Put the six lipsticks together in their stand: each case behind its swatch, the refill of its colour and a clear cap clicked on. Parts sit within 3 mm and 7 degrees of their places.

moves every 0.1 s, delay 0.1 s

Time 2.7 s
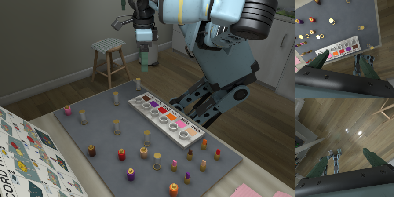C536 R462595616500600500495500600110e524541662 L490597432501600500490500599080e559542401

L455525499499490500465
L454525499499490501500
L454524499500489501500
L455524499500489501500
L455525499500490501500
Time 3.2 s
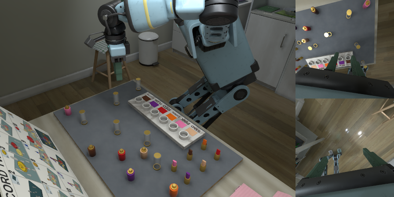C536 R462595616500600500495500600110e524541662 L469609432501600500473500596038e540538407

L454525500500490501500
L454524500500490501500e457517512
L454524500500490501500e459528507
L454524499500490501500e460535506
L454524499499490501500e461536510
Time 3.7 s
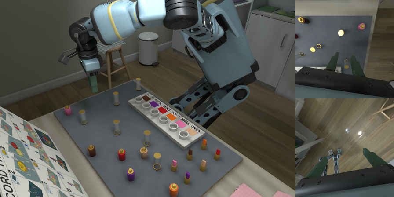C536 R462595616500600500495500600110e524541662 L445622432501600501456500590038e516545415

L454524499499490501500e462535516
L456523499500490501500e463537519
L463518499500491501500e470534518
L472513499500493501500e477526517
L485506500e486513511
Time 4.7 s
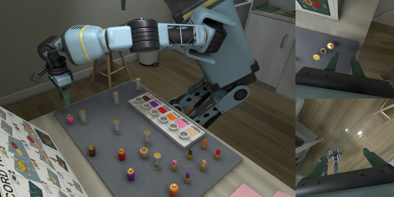C536 R462595616500600500495500600110e524542662 L418637432500600500438500578038e494567426

L502500496
L505499490
L509498482
L512498476
L512500476
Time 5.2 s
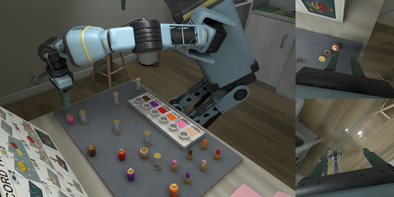C536 R462595616500600500495500600110e524542662 L421636425500600500438500578038e497567421

L509504481501500499500
L506505488
hold
hold
L500500500
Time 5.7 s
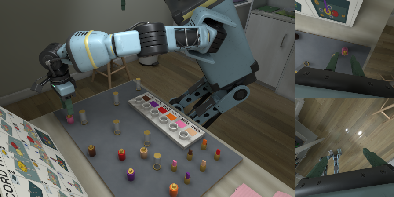C536 R462595616500600500495500600110e524542662 L424637419501600501438500578038e499568418

hold
L500506500
L499516500
L499522500
L499522500
L500516500
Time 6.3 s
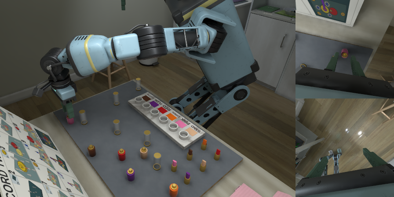C536 R462595616500600500495500600110e524542662 L424643419501600501438500578038e499570419

L500510500
L500505500
hold
hold
L500500500500500500462
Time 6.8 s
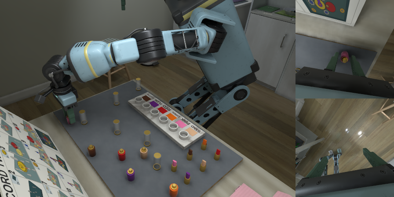C536 R462595616500600500495500600110e524542662 L424648419501600501438500578038e498573419

hold
hold
hold
hold
hold
L500487500
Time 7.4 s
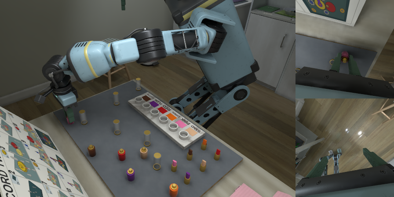C536 R462595616500600500495500600110e524542662 L424648419501600501438500578022e498573419

L502473500
L507461500
L515460498
L530470496500500500500
L544485494
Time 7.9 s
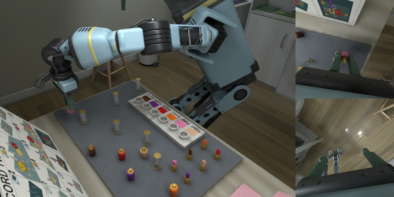C536 R462595616501600500495500600110e524542662 L428632419501600501438500578022e502565416

L551494493
L552498493
L552501494
L552503494
L552504493
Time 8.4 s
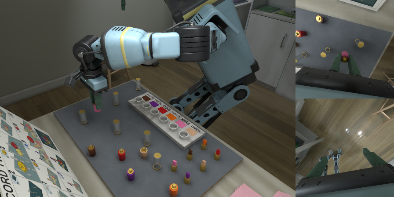C536 R462595616501600500495500600110e524542662 L455629415500600501438499578022e527562400

L552505493
L552506494
L552506494
L552507494
L552507493e545558500
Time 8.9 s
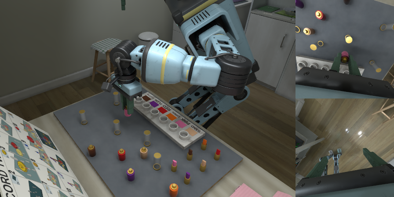C536 R462595616501600500495500600110e524542662 L482631411499600501438499578022e554580389

L552508493501500498500e541554507
L552508493e543543511
L552509494500500499500e548530514
L551508493e550519516
L543507493e543512516
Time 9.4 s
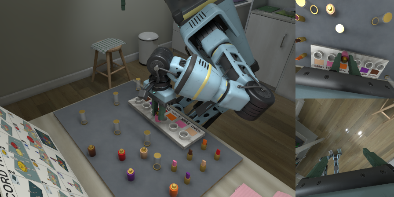C536 R462595616501600500495500600110e524541662 L510635408500600501438499578022e578606393

L532505495e533504513
L518503497e519499507
hold
hold
hold
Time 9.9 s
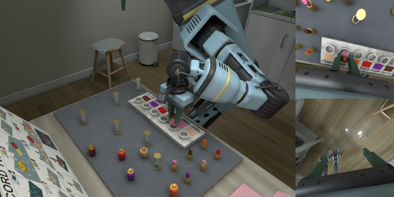C536 R462595616501600500495500600110e524542662 L521636406501600500438500578022e592609398

L499500498
L499499497e501494499
L499501498e503492499
L500504499e504493500
L500509500e506491500
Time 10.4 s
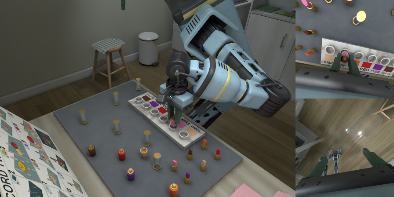C536 R462595616501600500495500600110e524541662 L521637405501600500438500578022e593606398

L500512500e507489500
L500512500e505495501
L500508500e503499501
L500505500
hold
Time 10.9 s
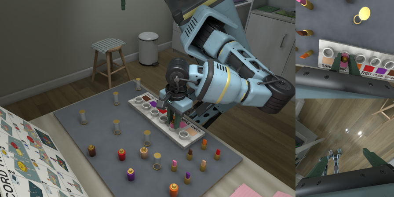C536 R462595616501600500495500600110e524542662 L520642405500600500438500578022e595603398

hold
hold
L500500500500500500500
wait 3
L500500500500500500516
hold
hold
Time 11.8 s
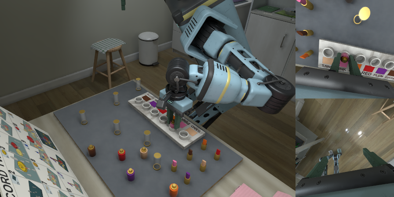C536 R462595616500600500495500600110e524542662 L520642405500600500438500578032e595603398

hold
L500499500
L500490500e499494498
L500478500e496493497
L494467498e487493493
L486460494e477489488
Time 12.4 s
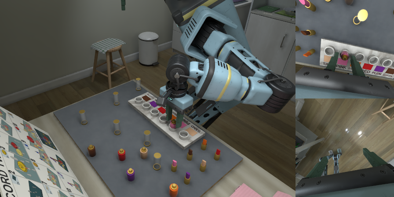C536 R462595616500600500495500600110e524541662 L521637405500600500438500578038e594602397

L474466489e467484485
L462477486e460481485
L455488483
L453497482
L452502482
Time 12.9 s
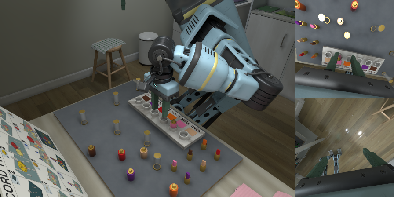C536 R462595616500600500495500600110e524541662 L505623399501600501438500578038e577593391

L452506481
L453510481
L453512482e461486501
L453513482e458488502
L454514482e457491505
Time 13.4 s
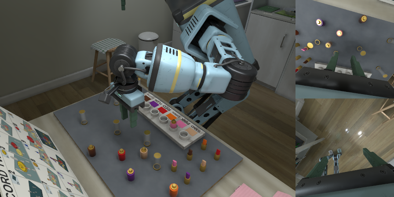C536 R462595616500600500495500600110e524541662 L479626390501600501438500578038e555583389

L454516482
L455518482
L462516485
L471514488
L484509493
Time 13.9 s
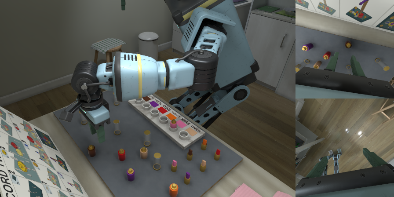C536 R462595616500600500495500600110e524542662 L456634381501600502438499578038e531579394

L494504497
hold
hold
L500511499
L499521499
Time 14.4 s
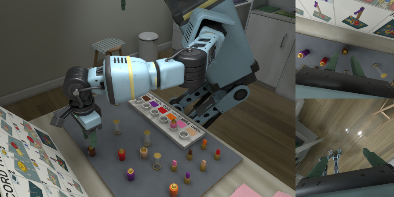C536 R462595616500600500495500600110e524542662 L452637380501600501438500578038e526579396

L499524499
L499520500
L500513500
L500507500
hold
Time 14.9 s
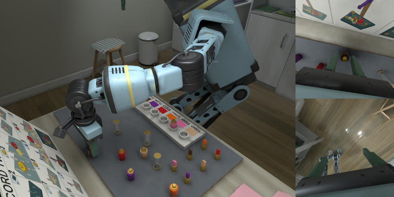C536 R462595616501600500495500600110e524542662 L451647379501600501438500578038e526582397

hold
L501500500500500500462
hold
L500500500
hold
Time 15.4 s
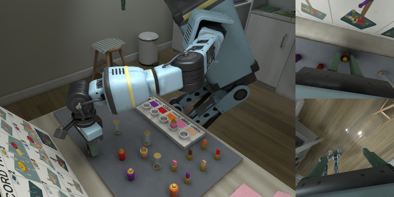C536 R462595616500600500495500600110e524542662 L451647379501600501438499578022e526582396

hold
hold
L501486500
L502472503
L509466517
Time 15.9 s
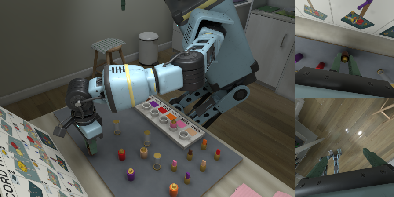C536 R462595616501600500495500600110e524542662 L451643379500600501438499578022e526581396

L517470532e524497490
L523478542
L526488547
L527495549
L527498550
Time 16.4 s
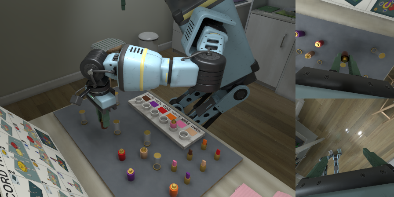C536 R462595616500600500495500600110e524541662 L462631399500600500438500579022e538579392

L527501550
L527504551
L526505551
L526506550
L527507550500500500500
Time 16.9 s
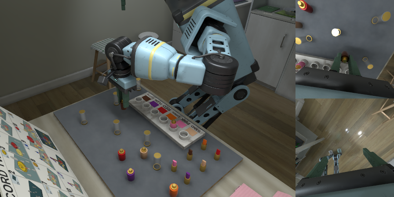C536 R462595616501600500495500600110e524541662 L478633428500600500438500579022e546580390

L526508548e495501501
L521508541e492502501
L516507531
L509504517
hold
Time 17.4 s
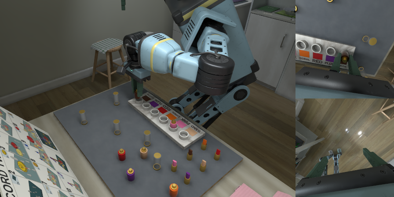C536 R462595616501600500495500600110e524542662 L488636446500600500438500579022e543581391

hold
hold
L500504500
L501507501
L501511501
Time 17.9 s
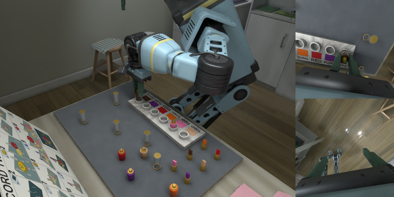C536 R462595616500600500495500600110e524542662 L489637446500600501438500578022e543581391

L500513500
L500512500
L500509499
L500505500
hold
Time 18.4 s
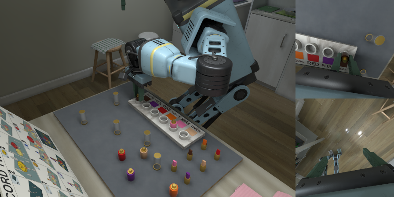C536 R462595616500600500495500600110e524542662 L489642446500600501438500579022e543582391

hold
L500500500
hold
hold
hold
L500500500500500500516
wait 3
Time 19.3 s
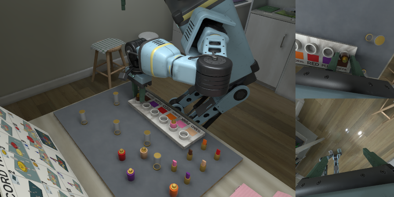C536 R462595616500600500495500600110e524542662 L489642446500600501438500578038e543582391

L500495500
L499484500
L499472496
L500463488
L500464476
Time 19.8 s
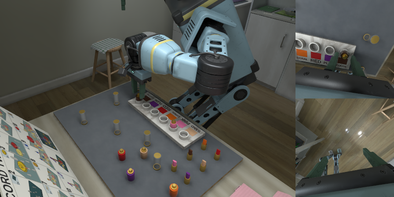C536 R462595616501600500495500600110e524542662 L489634445500600501438500579038e545580390

L499476461
L499490451
L499498447
L498502447
L498505447500500500500
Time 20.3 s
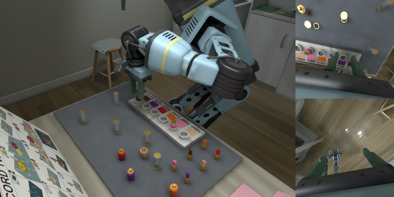C536 R462595616500600500495500600110e524542662 L488625422500600501438499578038e557584389

L498506447
L498508447
L498509447
L498509448
L498509448
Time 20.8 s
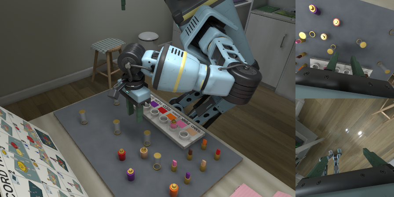C536 R462595616500600500495500600110e524542662 L486628396500600501438499579038e562587389

L498510448
L498511448
L497511448500500500500
L497510452
L498508461
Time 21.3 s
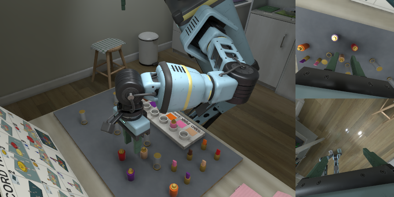C536 R462595616500600500495500600110e524542662 L485634369500600502438499579038e559586389

L498506473
L498503487
L499501496
hold
hold
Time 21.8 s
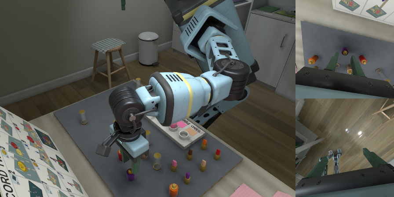C536 R462595616500600500495500600110e524542662 L484636356500600501438499579038e554584389

L499510500
L498519500
L499522500
L500519500
L500513500
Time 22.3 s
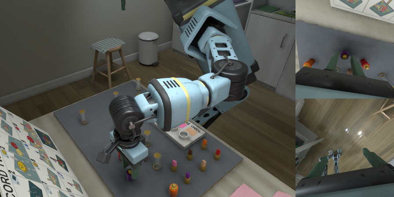C536 R462595616501600500495500600110e524542662 L484644356500600501438499578038e553585389

L500507500
hold
L500501500
L500500500499500500462
hold
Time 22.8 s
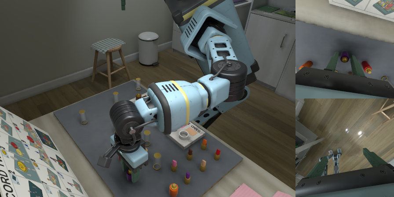C536 R462595616500600500495500600110e524542662 L484647356500600501438499578035e553585389

L500500500500500500500
L500500500
hold
hold
L500487501
L501474504
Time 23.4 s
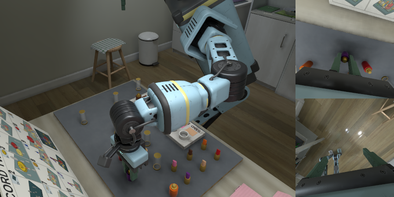C536 R462595616500600500495500600110e524542662 L484647356500600501438500579022e553585389

L503468516
L504470531
L506478542
L507487548
L507494550
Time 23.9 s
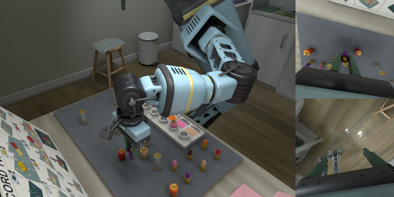C536 R462595616500600500495500600110e524542662 L486632368500600500438500579022e560587389

L507497551
L507500552
L507502553
L507503552
L508504552
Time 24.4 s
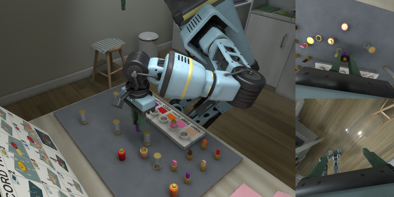C536 R462595616501600500495500600110e524542662 L491631398500600500438500578022e566591389

L508505552
L507506552
L506507552
L507508550
L506508542
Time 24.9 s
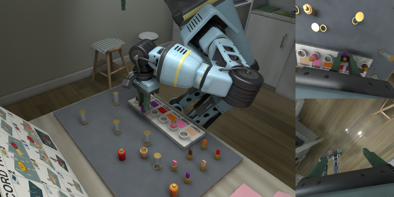C536 R462595616501600500495500600110e524542662 L495634425500600500438500578022e561588389

L505507531
L503504517
hold
L500500501
hold
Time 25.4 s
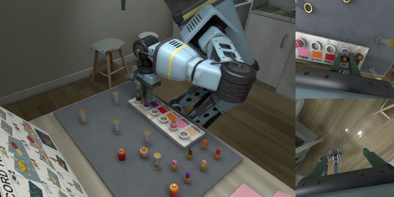C536 R462595616500600500495500600110e524542662 L497636436501600501438499578022e558586389

hold
L499503500
L499506500
L499511500
L500513500
L500512500
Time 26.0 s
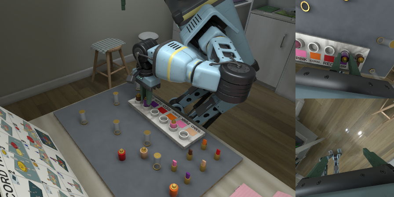C536 R462595616500600500495500600110e524542662 L497639436501600501438499579022e558586389

L500509500
hold
hold
L500501500500500500516
hold
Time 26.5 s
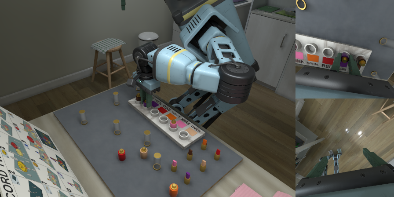C536 R462595616500600500495500600110e524542662 L497642436501600501438499579023e558586389

hold
hold
L500497500
L500487500
L499474499
L497464493
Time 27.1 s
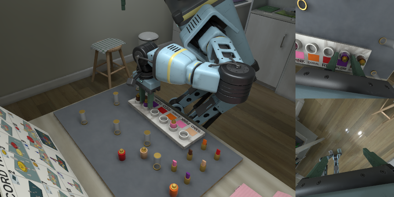C536 R462595616501600500495500600110e524542662 L497639436501600501438499579038e558586389

L495461484
L491472470
L487487458
L485499451
L485505450
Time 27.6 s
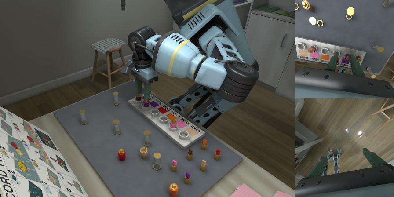C536 R462595616500600500495500600110e524542662 L492625424500600501438499579038e559586389

L485508451
L484511452
L484513451
L484514451
L485515452
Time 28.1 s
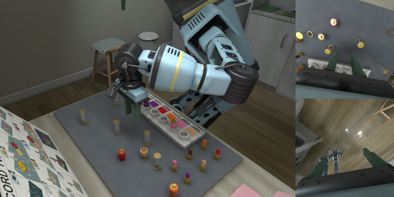C536 R462595616500600500495500600110e524542662 L484629398501600502438499578038e559586389

L485515454
L488513461
L491510470
L494505483
hold
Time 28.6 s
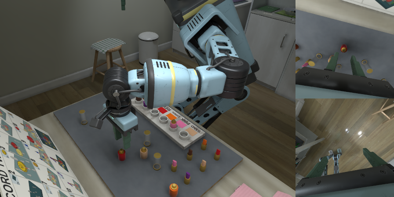C536 R462595616500600500495500600110e524542662 L476636375501600501438499578038e552581389

hold
hold
L500511501
L501522501
L501524501
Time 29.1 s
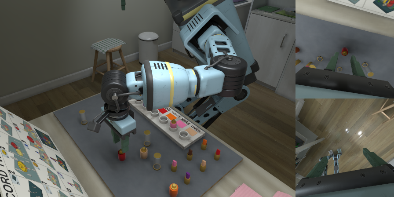C536 R462595616500600500495500600110e524542662 L476638375500600501438500579038e552581389

L500519500
L499513500
L500507500
hold
L500501500
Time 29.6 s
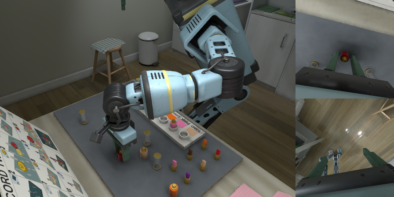C536 R462595616501600500495500600110e524542662 L476647375500600501438499579038e551582389

L500500500500500500462
L500500500
hold
hold
hold
